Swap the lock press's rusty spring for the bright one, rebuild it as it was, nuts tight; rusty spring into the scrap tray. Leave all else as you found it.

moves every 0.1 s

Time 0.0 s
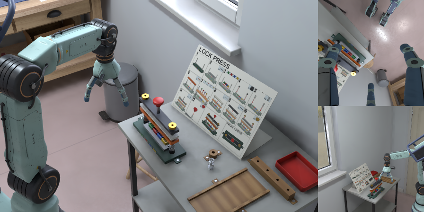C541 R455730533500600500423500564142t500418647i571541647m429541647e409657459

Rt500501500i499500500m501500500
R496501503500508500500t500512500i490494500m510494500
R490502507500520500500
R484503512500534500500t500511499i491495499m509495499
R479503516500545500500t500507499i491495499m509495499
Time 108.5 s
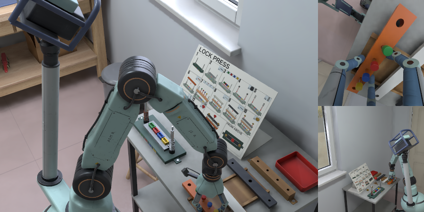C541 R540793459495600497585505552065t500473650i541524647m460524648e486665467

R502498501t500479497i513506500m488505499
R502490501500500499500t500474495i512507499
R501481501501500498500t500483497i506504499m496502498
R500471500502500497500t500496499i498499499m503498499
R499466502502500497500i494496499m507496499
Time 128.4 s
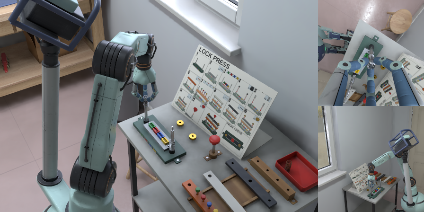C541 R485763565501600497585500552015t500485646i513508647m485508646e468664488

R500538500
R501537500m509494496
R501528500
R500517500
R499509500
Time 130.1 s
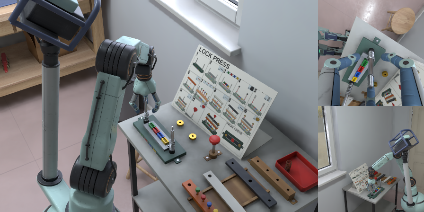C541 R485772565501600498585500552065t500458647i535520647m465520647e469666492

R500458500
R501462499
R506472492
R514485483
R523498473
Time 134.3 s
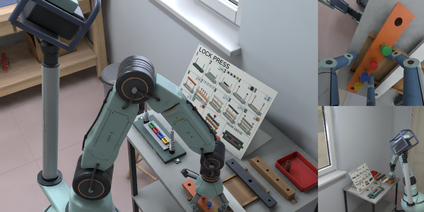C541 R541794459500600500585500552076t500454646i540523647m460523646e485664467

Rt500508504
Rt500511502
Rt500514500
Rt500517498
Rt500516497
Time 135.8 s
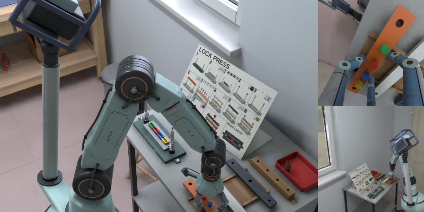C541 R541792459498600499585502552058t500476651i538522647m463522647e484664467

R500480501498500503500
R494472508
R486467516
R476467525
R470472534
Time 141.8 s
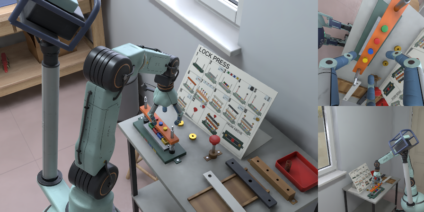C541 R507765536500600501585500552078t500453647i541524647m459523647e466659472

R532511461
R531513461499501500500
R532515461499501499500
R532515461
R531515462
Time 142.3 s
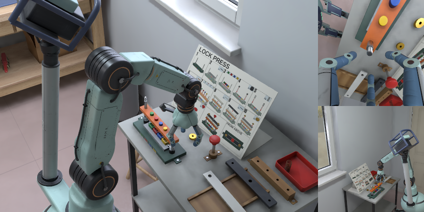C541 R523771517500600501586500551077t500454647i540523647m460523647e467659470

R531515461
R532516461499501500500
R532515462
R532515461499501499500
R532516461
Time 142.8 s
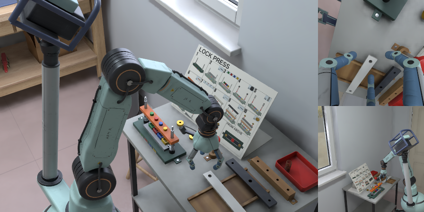C541 R540779496499600500586500550077t500454647i540523647m460523647e476662472

R532516461
R531515462
R531514462500501499500
R529513465
R521511474
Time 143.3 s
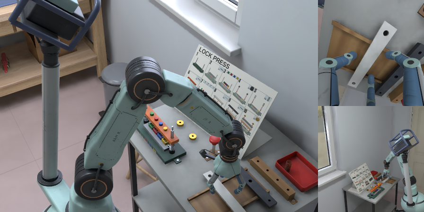C541 R558788473500600501587500549077t500454647i540523647m460523647e490667470

R513507484
R507503492
R502501498499500500500
hold
hold
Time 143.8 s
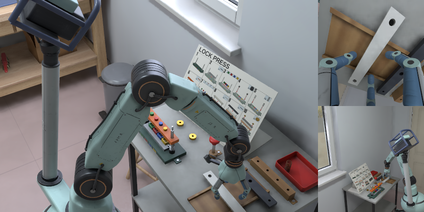C541 R560789471500600500587500549077t500454647i540523647m460523647e494669469

R500505500
R500511500
R499513500
R498512499
R498507499
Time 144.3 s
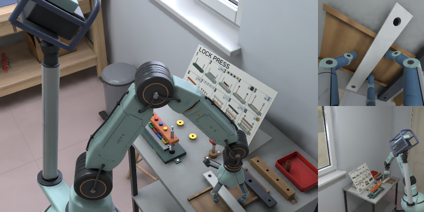C541 R560794470500600500587500549077t500454647i540523647m460523647e497671469

hold
R500500500
hold
Rt500510500i497498500m503499500
Rt500510503
Rt500512502
Rt500513501
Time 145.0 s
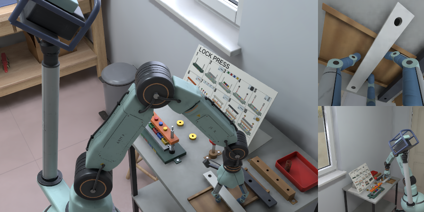C541 R560795470500600500587500549066t500465649i538521647m462522647e497671469

Rt500516499
Rt500516498
Rt500517497
Rt500517496i499499499m500497499
Rt500518495i499496499m500494499
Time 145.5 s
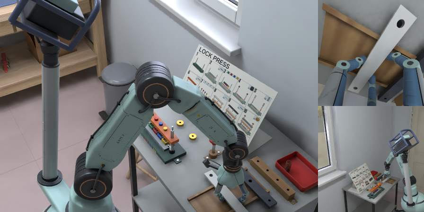C541 R560795470500600500587500549059t500479649i538526647m462526647e497671469

Rt500518494i499491498m500489498
Ri499486498m501486498
Ri497485498m504485497
Ri495484499m506484498
R500500500
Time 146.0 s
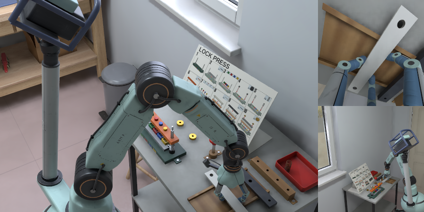C541 R560795470500600500587500549058t500479650i537525646m463525646e497671469

R501497501499500502500
R500492502497500505500
R496483511
R491475521499499501500
R485472531
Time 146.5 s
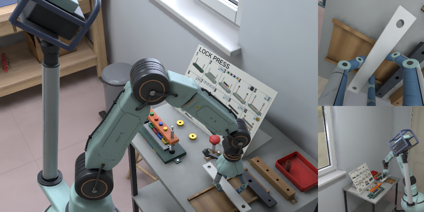C541 R557786476496600497586505550058t500478650i537524647m463524646e494669471

R480473539
R478475542
R477476541
R476476540
R474476540501499501500
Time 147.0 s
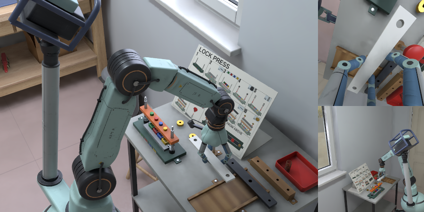C541 R545773499496600497586505550058t500478650i537524647m463524646e480663474

R473476539
R472476538
R471476536
R469476536
R468477534
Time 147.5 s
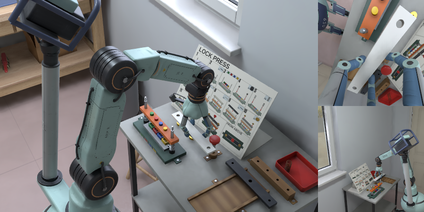C541 R529760519496600497586505551058t500478650i537524647m463523646e470660472

R467476534501499501500
R466476533
R464478532
R462481531
R462487530
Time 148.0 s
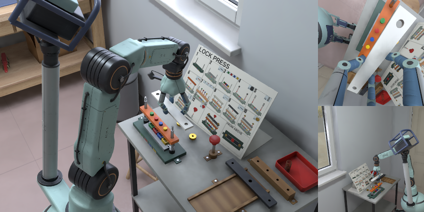C541 R509749536496600497586505552058t500478650i537524647m463523646e465659469

R466501526500499501500
R472514521
R483519512
R493518504
R499511501
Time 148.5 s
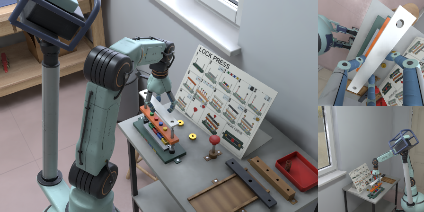C541 R499756543495600497585506552058t500478650i537524647m463523646e466659473

hold
hold
hold
R500501499501500500500
R500504499501499500500
R500508499501499500500
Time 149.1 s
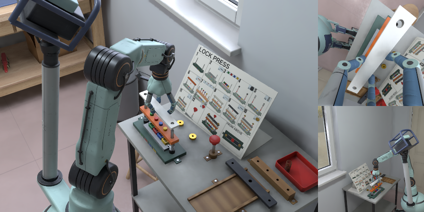C541 R499757543495600498585505553058t500478650i537524647m463523646e466659473

R499511500
R500512500
R500512500
R500510500
R500507500
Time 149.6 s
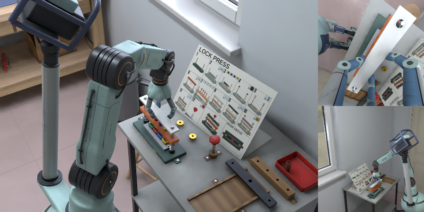C541 R499763543495600498585505553058t500478650i537524647m463523646e467660475

R500503500
hold
hold
R500507500
R500515500
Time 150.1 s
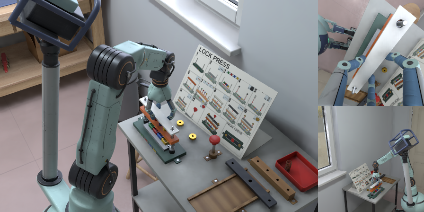C541 R499764543495600498585505553058t500478650i537524647m463523646e468660476

R500516500
R500512500
R500507499
hold
hold
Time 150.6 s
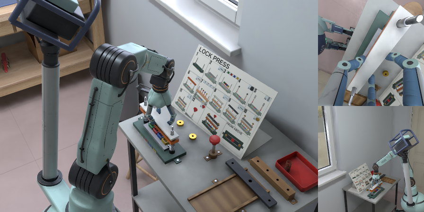C541 R499771543495600498585505553058t500478650i537524647m463523646e469661478

Rt500514495i500498500m500499501
R500499500t500505498i500499500m500499500
R501499501t500499500i501500500m499500500
Rt500496500i503500500m497500500
R502499501t500495500i505501500m496501500
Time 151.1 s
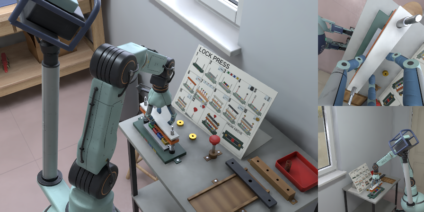C541 R499771543495600498585505553062t500475651i538526647m462525646e469661478

R502498501t500475496i516506500m484507500
R502492501501500497500t500470494i514505500m487506500
R501484499502500495500t500481496i507502500m493502500
R503477492501500496500t500497499i498498500m502498500
R508475484t500505501i493496500m506495500
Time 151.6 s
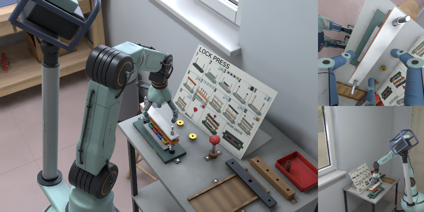C541 R500766543499600500585501553097t500449646i551530647m449530647e467660473

R516484471i492495500m508495500
R523495460t500502500i492495500m508495500
R527505456
R529512457
R531515460
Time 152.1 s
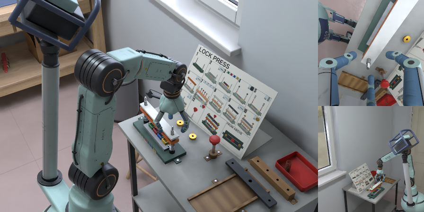C541 R512762523500600500585500553078t500454647i541524647m459524647e461658465

R534516462
R537517464
R538517466
R540517468
R542517471500501499500
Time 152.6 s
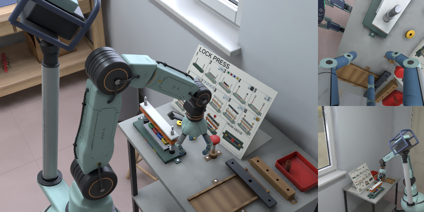C541 R532771503499600500585500553077t500454647i540524647m459523647e468659470

R544517474
R546517476
R548517479
R549517482499500499500
R549516485
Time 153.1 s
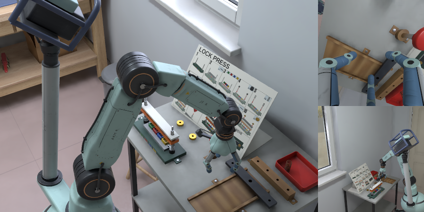C541 R557780491499600501585500552077t500454647i540524647m459523647e488667474

R550516487
R549516491
R547515493
R536511496
R523507498
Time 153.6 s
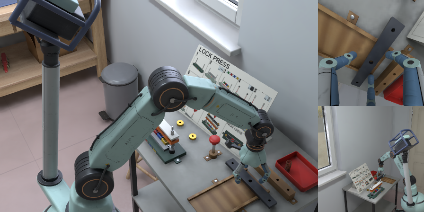C541 R581787486499600500585501552077t500454647i540524647m460523647e507679474

R511503499
R503501500
hold
hold
R500506500
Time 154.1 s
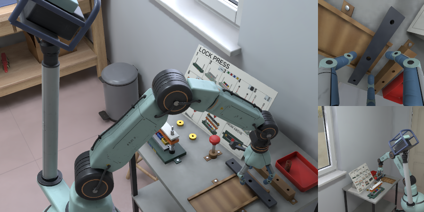C541 R584788486500600500585500552077t500454647i540524647m460523647e509681474

R499512500
R498515500
R498512499
R499507499
hold
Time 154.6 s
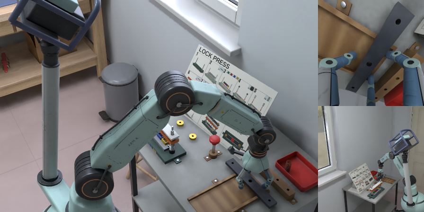C541 R583794485500600500585500552077t500454647i540524647m460523647e511683474

hold
hold
Rt500514501i497498500m503498500
Rt500509504
Rt500512502
Rt500514500
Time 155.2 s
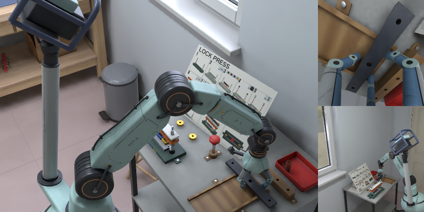C541 R583794485500600500585500552067t500464650i538522647m462522647e511683474

Rt500518498
Rt500517497
Rt500518496
Rt500519494i499497499m501497500
Rt500519493i499493498m501493499
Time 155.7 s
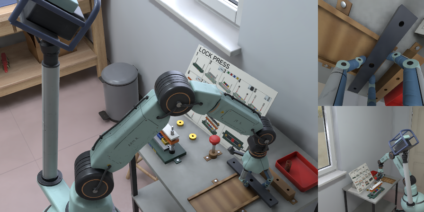C541 R583794485500600500585500552059t500478649i538526647m462525647e511683474

Rt500521492i499488498m502489499
Rt500522490i498485498m503485498
R500500500i495484498m505484498
R500500500500500501500
R500496501499500503500
R501490501497500504500
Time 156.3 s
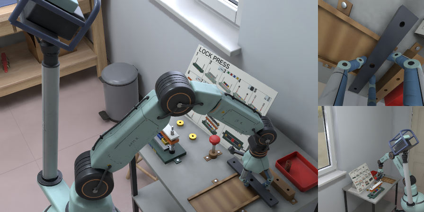C541 R583794485498600499585502552058t500480649i538526646m462526646e512683475

R499476502498500503500
R495463504
R488453507
R481451513
R473455519
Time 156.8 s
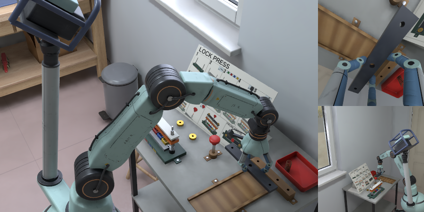C541 R578774489496600497585505552058t500480649i538526646m462526646e503676475

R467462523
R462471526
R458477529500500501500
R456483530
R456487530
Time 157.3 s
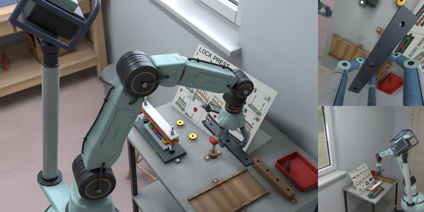C541 R558759503496600497585505552058t500480649i538526646m463526646e484665475

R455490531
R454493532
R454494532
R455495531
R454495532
